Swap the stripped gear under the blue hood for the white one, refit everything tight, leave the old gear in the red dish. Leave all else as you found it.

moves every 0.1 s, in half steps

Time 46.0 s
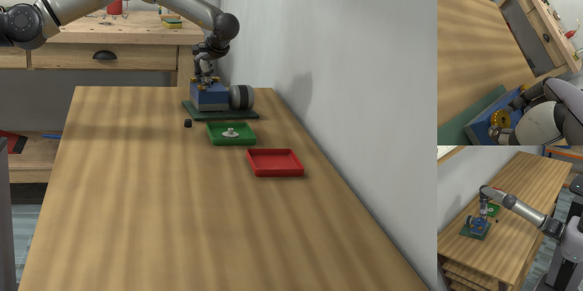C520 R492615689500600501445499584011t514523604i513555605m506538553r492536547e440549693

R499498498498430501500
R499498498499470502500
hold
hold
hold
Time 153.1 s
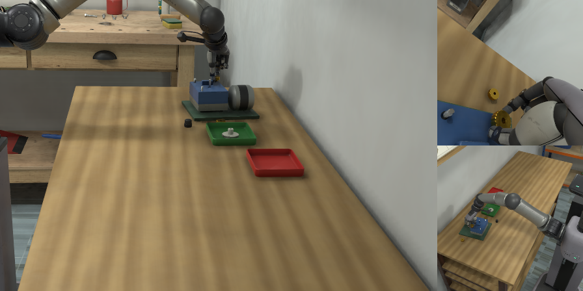C520 R501614714500600501521499598011t514523605i513554605m505538553r491536547e431538701

R499498498500368500500
R498498499500380500500
R496498499498394499500
R497498497498428499500
hold
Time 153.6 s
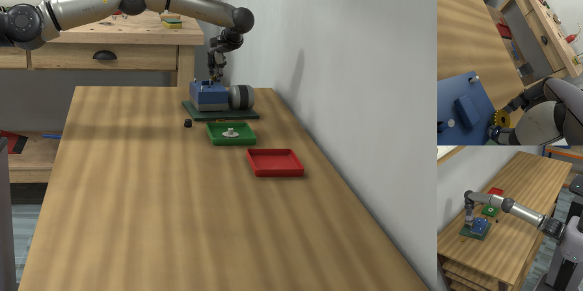C520 R501614714500600502446499584011t515523604i513555605m505538553r491536547e444558691

Rt497513496
hold
hold
R498498499498506499500t499509498i501491498
R498498499498516499500t500503499i500497499
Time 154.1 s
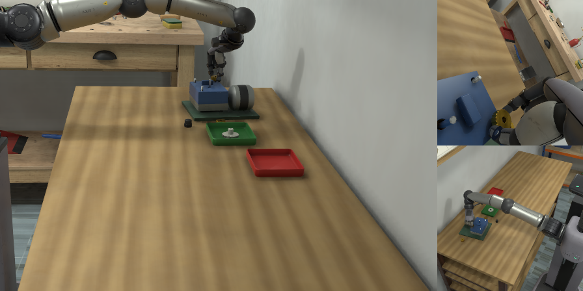C520 R501614714500600501446499584011t514524604i513556606m505538553r491536547e444560691

R498498501500548500500t501499500i500501500e479448521
R498498501499580502500t500497500i500501500
R498496499499608502500t500497500i500503500e445412550
R496496499500622500500t500497500i500503500
R497496497498628499500t501498500e428426564
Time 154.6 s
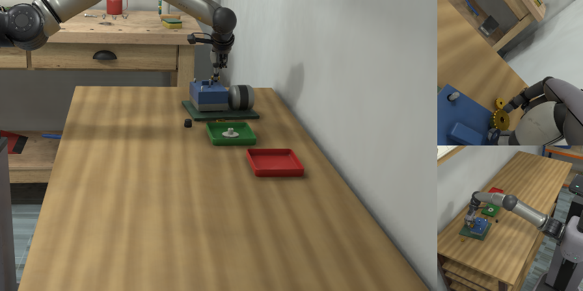C520 R502614714500600501511499599017t514519604i513559606m505538553r491536547e436545698

R497498497498630499500t500498500m500499504r500499503
R497500497499632502500m500500505r501498505
R496500499499630502500t499499500m500500505r501498506
R496500499500628500500m500500505r500499505
R496498501498626499500m500500504
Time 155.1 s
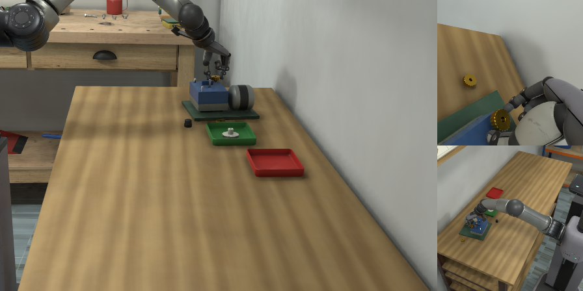C520 R501614713499600501589500545018t513518604i513560606m505537560r492534554e420535714

R498498501498622499500m500500503r500500502e433556611
R499498502498614499500
R499500502500608500500m500500501
R499500502501608498500e468640586
R498498499501612498500
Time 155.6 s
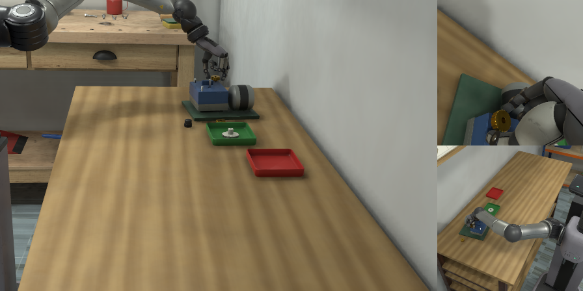C520 R501614714499600501593501463018t513518604i513560606m505537562r492534555e408553737

R498498499500620500500
R499498498500624500500i499500500e540602499
R499498496499596498500
R499498496499554498500
hold
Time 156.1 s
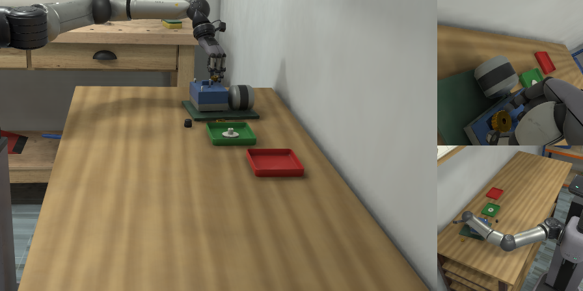C520 R501614714500600500548500412018t513518604i512560606m505537562r492534555e413573739

hold
hold
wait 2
Rt499505500i500494500
R498498499500498500500
R498498499500492500500i501494500
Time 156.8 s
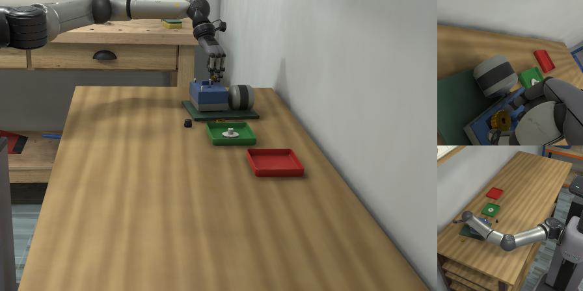C520 R501614714500600500548500412013t512521604i512557606m505537562r492534555e413573739

R498498499500484500500i500498499
R498498499500464500500t501504499i501494498
R498498499500442500500t501509498i501489497m500500498r500500498e474472511
R498498499500416500500t501513496i502486496m500500497
R498496499501398498500r500500497
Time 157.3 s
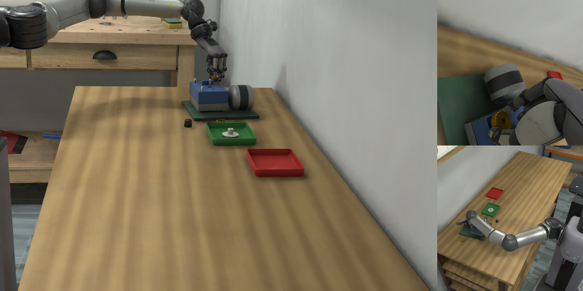C520 R501614714499600501573501432011t513522604i513554605m505537560r492534554e409568740

R496496499501388498500t500512497m500500497e496372463
R496496499501388498500r500500498
R497498497499392498500m500500497r500500498
R497498497498390499500e555382381
R497498497498386499500m500500497r500500498
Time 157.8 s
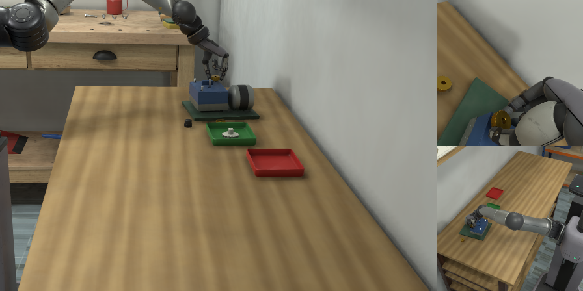C520 R501614714500600501600500508011t513523604i513554605m506537556r492534551e413539725

R498498499498378499500e570454385
R498498499501370498500m500500498r500500498
R498498499501364498500e578516409
R499498498501360498500m500501498r500501498e581544426
R499498498501358498500e580572451
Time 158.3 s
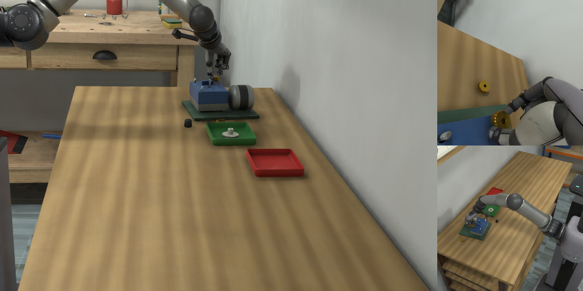C520 R501614714500600501550500587011t514522604i513554605m506537554r492534548e428536703

R499498498500360500500
R497500497500368500500
R497500497498380499500r500501500
R497498497498396499500
R497498497498430501500
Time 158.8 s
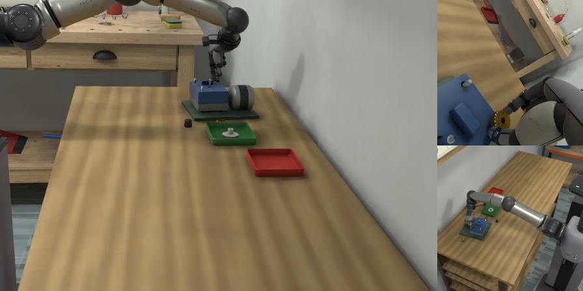C520 R501614714500600501457499590011t514522604i513554605m506538552r492535547e442555693

hold
hold
R497498497498498499500
hold
hold
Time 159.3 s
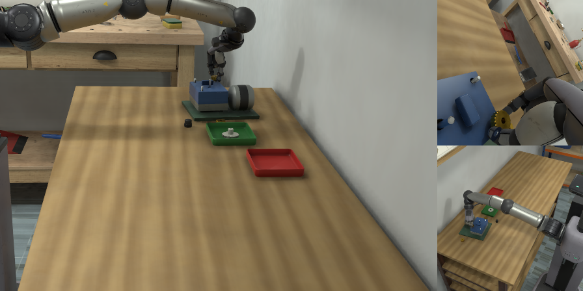C520 R501614714500600501444499583011t514522604i513554605m506538552r492535547e444561691

R499490498t498512497i502488497r500501499
R499482498t498511497i502489497
R499470498t499510497i502489497
R496466499t500509498
R496472499t501508498i501490497
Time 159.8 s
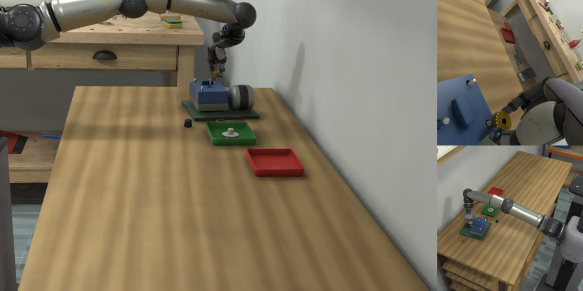C520 R502610714500600501444499583011t511523604i513554606m506538552r492536546e444560691

hold
hold
Ri501491498
Ri501492498
Rt502509498
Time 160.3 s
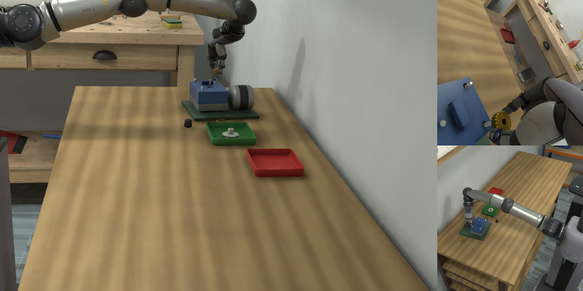C520 R502609713500600501444499583012t511522604i513554606m506538552r492536546e444559691

hold
R496498501
hold
hold
R496498501
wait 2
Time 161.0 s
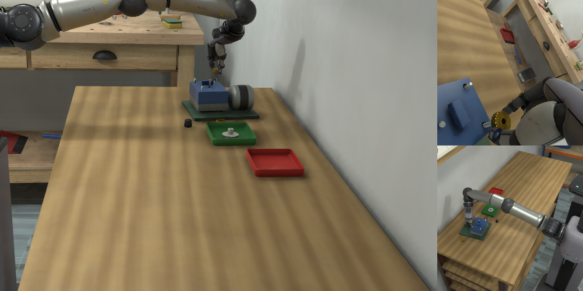C520 R501609714500600501444499583012t512522604i513554606m506538552r492536546e444559691

R497502522500512500500
R498504548500526500500
R500508584500546500500e480474546
R503512609500560500500
R503518622500568500500t501508498i501492498m500500501r500500501
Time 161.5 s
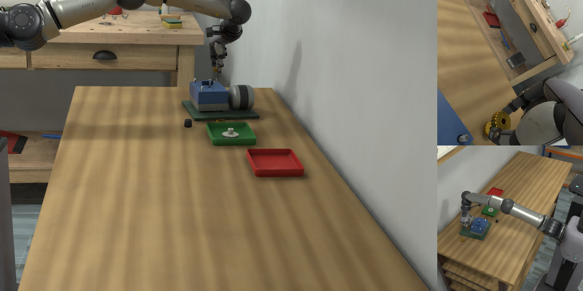C520 R502610726499600500464500593012t512522604i513554606m506538552r492536546e441555698

R505526623500568500500
R503536609501560498500
R502546590501550498500
R501556561501534498500
R500562535500520500500
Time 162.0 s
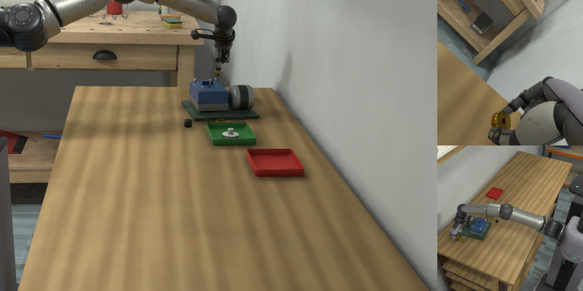C520 R504619748500600500506500600012t513522604i513554606m506538553r492536547e436554709

R500566515500510500500e507536512
R501564504e510540507
R498554499
R498542499
hold
